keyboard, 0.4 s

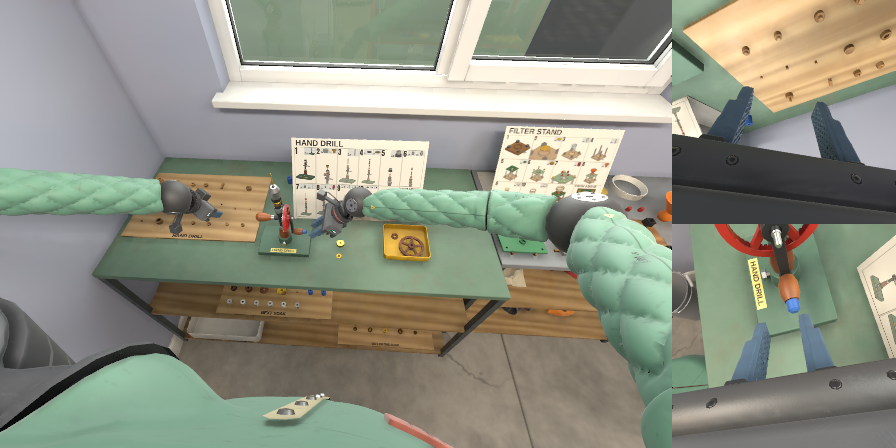R -71 787 585, -67 74 8, 10 -1 99, 31. L -407 726 629, 4 83 56, -79 -32 53, 60. Base. Camera 895, 0 79 61, 100 0 0

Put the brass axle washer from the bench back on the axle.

R> d30 f18 s12 k2 l17
